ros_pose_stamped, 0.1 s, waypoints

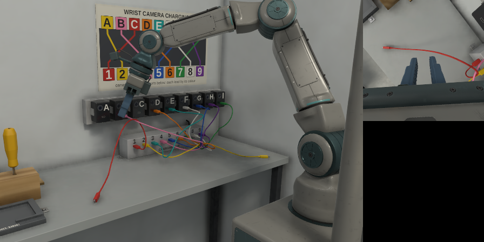R 538 322 214, 22 33 -92, 84 -54 1, 22. Camera -347 766 401, 78 -59 -21, -60 -80 2
pose: {position: {x: 0.5376, y: 0.3220, z: 0.2140}, orientation: {x: -0.860, y: -0.468, z: -0.180, w: 0.093}}
gripper: {position: 0.0217}

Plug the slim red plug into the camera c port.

pose: {position: {x: 0.5078, y: 0.3490, z: 0.1960}, orientation: {x: -0.778, y: -0.594, z: -0.165, w: 0.118}}
